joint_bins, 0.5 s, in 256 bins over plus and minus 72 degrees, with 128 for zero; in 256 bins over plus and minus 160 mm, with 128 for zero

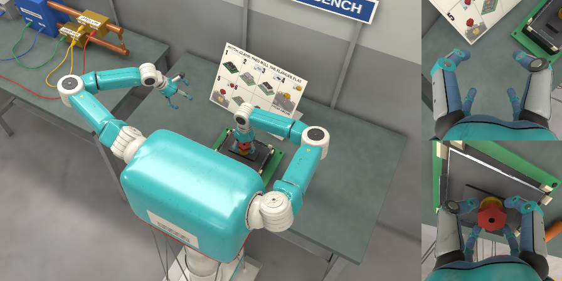R joints 83 22 -80 95 83 -83 -158, 389 -2 107, 1 -1 -100, -38 -92 1, 61, tips 0 -37 123, 37 0 123, 0 37 123, -37 0 124. L joints 40 94 -40 128 -91 51 -46, 425 323 217, 44 -35 -83, -15 -94 31, 94, tips 0 53 124, 54 0 123, 0 -54 123, -54 0 123. Torso joints 511. Base. Camera -478 -401 1522, 48 31 -82, 50 -87 -4

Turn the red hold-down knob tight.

128 128 128 129 127 128 130 63 128 137 127 118 128 127 128 118 127 138 128 127 128 128 128 128 128 128 128 190 128 128 128 128 128 128 128 128 128 128 128 128 128 128 128 128
